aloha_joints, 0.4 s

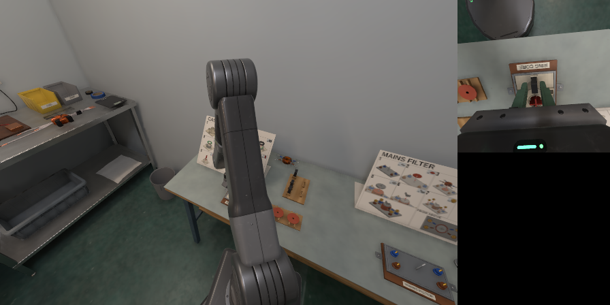R joints -33 48 104 0 28 43, 441 169 81, 0 -1 -100, 17 99 -1, 25. Torso joints 538. Base. Camera -88 29 790, 73 24 -64, 32 -95 0
[-0.574, 0.832, 1.816, -0.008, 0.497, 0.750, 0.23, 0.538, 0.000, 0.000, 0.000]

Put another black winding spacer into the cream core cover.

[-0.437, 0.797, 1.776, -0.009, 0.573, 0.613, 0.27, 0.538, 0.000, 0.000, 0.000]
